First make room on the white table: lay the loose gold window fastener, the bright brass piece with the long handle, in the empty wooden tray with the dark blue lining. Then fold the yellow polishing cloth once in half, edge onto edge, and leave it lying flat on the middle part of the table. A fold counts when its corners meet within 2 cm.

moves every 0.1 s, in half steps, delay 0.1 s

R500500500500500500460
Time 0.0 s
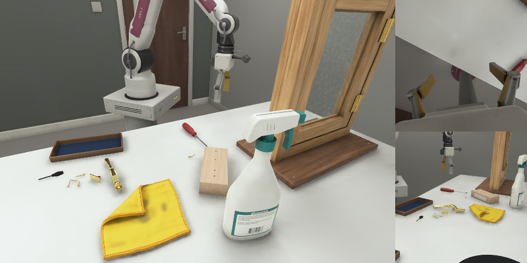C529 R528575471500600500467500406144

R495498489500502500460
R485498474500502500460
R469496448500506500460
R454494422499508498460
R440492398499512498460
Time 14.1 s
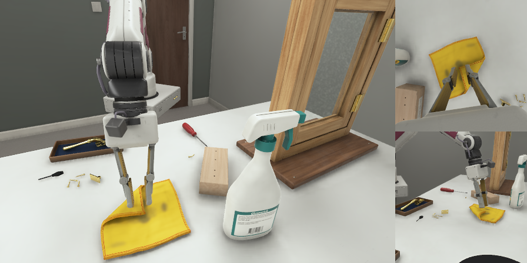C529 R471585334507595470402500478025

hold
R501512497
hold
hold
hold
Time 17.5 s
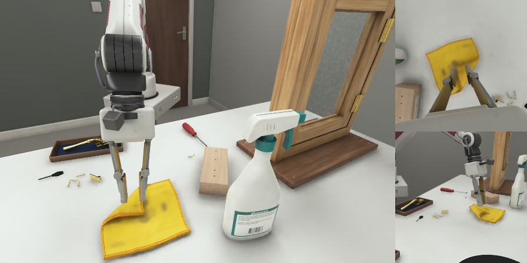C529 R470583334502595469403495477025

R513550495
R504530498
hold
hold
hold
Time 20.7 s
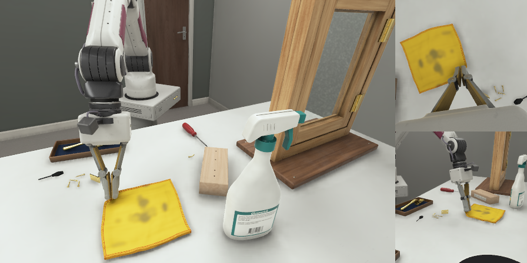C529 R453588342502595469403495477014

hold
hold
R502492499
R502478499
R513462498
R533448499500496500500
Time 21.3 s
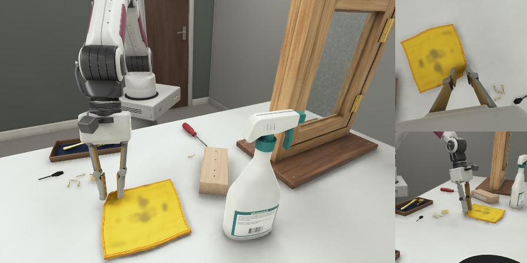C529 R453586342502595469403495477025

R564452499501494502500
R594466500499490503500
R616488500499486503500
R630500499499484503500
R629506498499484503500
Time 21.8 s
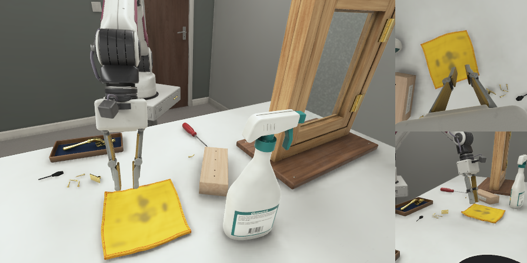C529 R467579342502595469404493472025

R621506499499486503500
R601506500499490503500
R580504500
R554504500
hold
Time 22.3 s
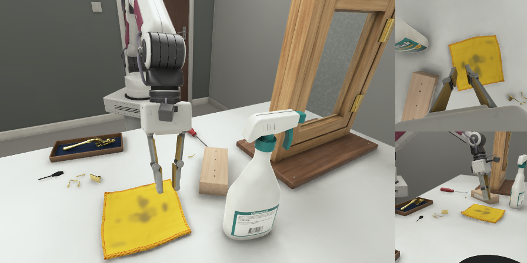C529 R488580341503595469407491465025

R513502500
hold
hold
hold
R501514497500498500500
R503530496
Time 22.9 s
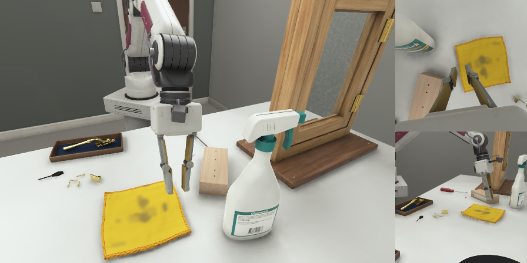C529 R491581341503595468407491465025

R506546495
R508554494
R507548496
R505540497
R504524498
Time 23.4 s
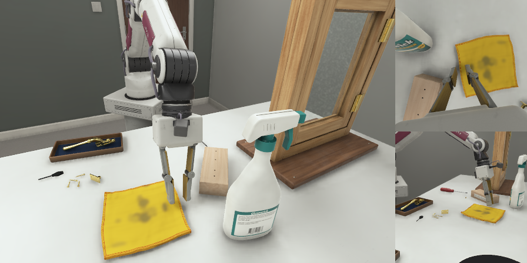C529 R492589340503595468407491464025

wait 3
R500504500
R500506500
hold
hold
R500506500500500500475
hold
hold
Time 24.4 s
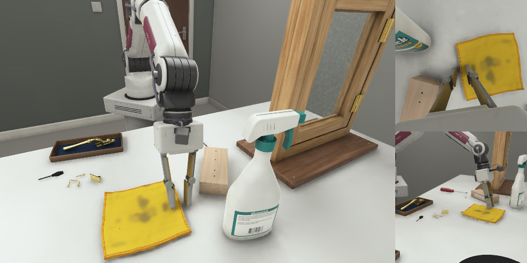C529 R492591340504595468407492464025

hold
hold
hold
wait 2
R492492497
R484476495
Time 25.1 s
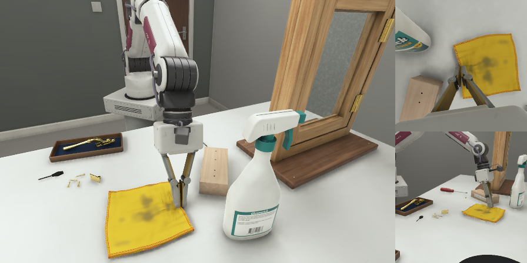C529 R492591340503595468407491464002

R464454487
R447438480
R423442472
R406456465
R390476459
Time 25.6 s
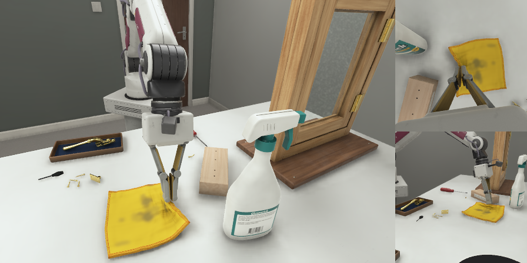C529 R484582337504595468407492464002

R384492458
R385510459
R394526464
R418538470
R443540480
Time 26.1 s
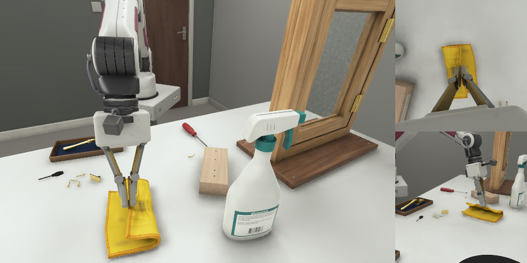C529 R461583329504595469407492464002

R467534488
hold
hold
hold
hold
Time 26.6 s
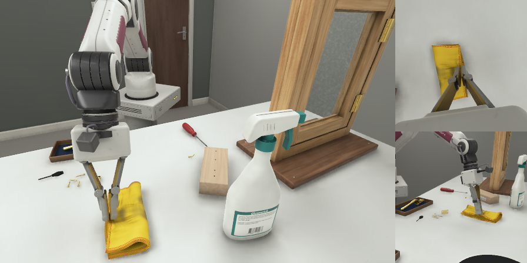C529 R457587327504595468407492464002

R501500502500500500540
R501500502500500500540
R500500500500500500540
R500500500500500500540
R500500500500500500539
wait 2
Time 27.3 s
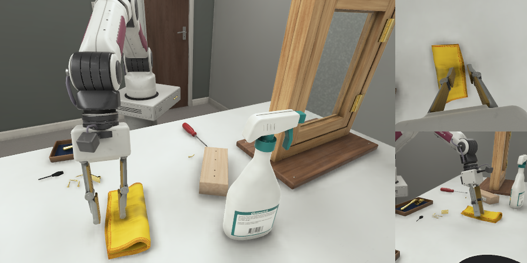C529 R457587328504595468407492464044

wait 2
R500508500
R498514501
R492516515
R484510530
R474496547
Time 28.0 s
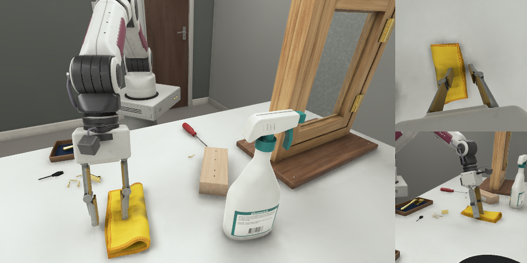C529 R455589330504595468407492464044

R470482556
R470448556
R471416553
R472396550
R472396550
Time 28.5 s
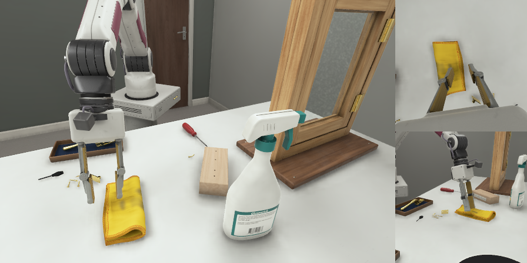C529 R450577340504595468407491464044

R475414544
R482434536
R488460522
hold
R497494504
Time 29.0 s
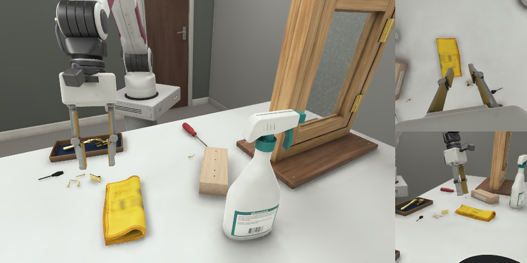C529 R447567346504595468407492464044

hold
hold
hold
hold
hold
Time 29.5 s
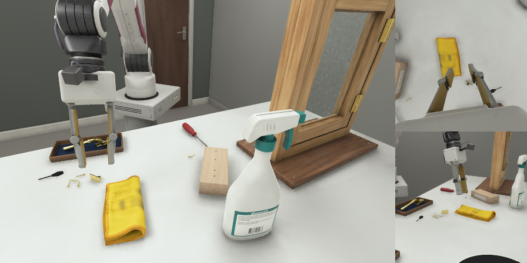C529 R447567346504595468407492464044

hold
hold
hold
